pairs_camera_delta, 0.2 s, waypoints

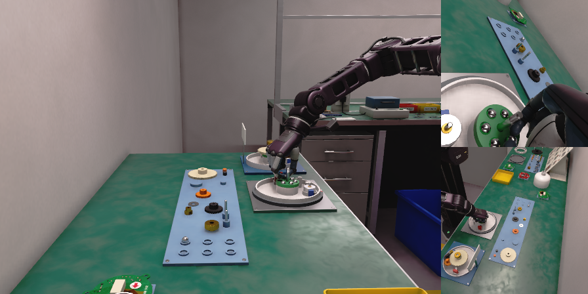R 154 77 886, 0 97 24, -81 14 -57, 3, tips 15 27 91, 15 47 92, 5 37 55, -8 35 48, -18 35 44. Base. Camera 332, -1 -97 -24

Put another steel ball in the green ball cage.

position x=+0 y=+2 z=+1 grip=-3 thumb thumb_x=+0 thumb_y=+5 thumb_z=-2 index index_x=+1 index_y=-5 index_z=-3 middle middle_x=+0 middle_y=+0 middle_z=+0 ring ring_x=+0 ring_y=-1 ring_z=+1 little little_x=+0 little_y=+0 little_z=+0 | base forward=+0 left=+0 turn_left=+0.0
